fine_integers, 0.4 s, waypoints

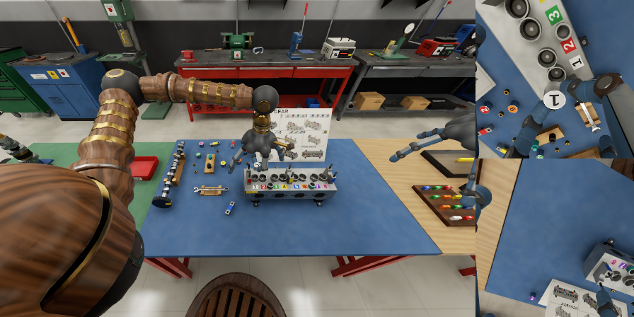R 652 -456 302, 0 0 -100, 0 100 0, 195, tips 0 -110 179, 146 0 157, 0 109 179, -146 0 157. L 560 106 194, 0 0 -100, -79 -61 0, 25, tips 0 23 178, 116 0 177, 0 -22 179, -117 0 177. Base. Head 20 46. Camera 112 26 693, 65 24 -72, 35 -94 0
65212,-45643,30244,2,-31395,-18,19540,0,-10968,17889,14590,2,15720,3,10940,17898,-14590,3,15720,55991,10642,19363,28150,-13883,38,2513,0,2306,17842,11592,4,17714,5,-2167,17878,-11675,3,17665,0,0,0,3533,7993

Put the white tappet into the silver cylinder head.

65223,-45638,30240,2,-31405,-7,19540,0,-10955,17894,14614,2,15698,3,10935,17900,-14614,3,15698,55696,10678,16842,28140,-13870,48,1059,0,1666,17579,11552,5,17732,-1,-1246,17411,-11665,3,17673,-4,-13,-3,3530,7993
